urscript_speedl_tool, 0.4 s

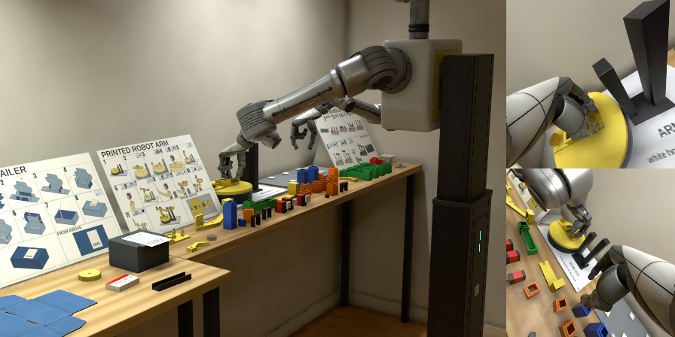R 187 412 2493, 0 100 0, -99 0 14, 20, tips 14 25 134, 17 76 135, 7 47 80, -11 43 71. L -77 517 2419, 0 100 0, 84 0 -54, 18, tips 16 -34 134, 25 -67 135, 7 -70 134, -11 -44 67. Base. Camera 604, 0 20 98, 100 0 0

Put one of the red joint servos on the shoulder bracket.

speedl(in_tool([0.001, 0.001, 0.000, 0.00, 0.00, 0.00]), a=5) # right
rq_move(206) # right
set_thumb([0.000, 0.000, 0.000]) # right
set_index([0.000, 0.000, 0.000]) # right
set_middle([0.000, 0.000, 0.000]) # right
set_ring([0.000, 0.000, 0.000]) # right
speedl(in_tool([-0.003, 0.003, 0.001, 0.00, 0.01, 1.71]), a=5) # left
rq_move(248) # left
set_thumb([-0.001, -0.005, -0.001]) # left
set_index([0.000, 0.000, 0.000]) # left
set_middle([0.000, 0.003, 0.000]) # left
set_ring([0.000, -0.003, -0.007]) # left
set_base([0.000, 0.000, 0.000])
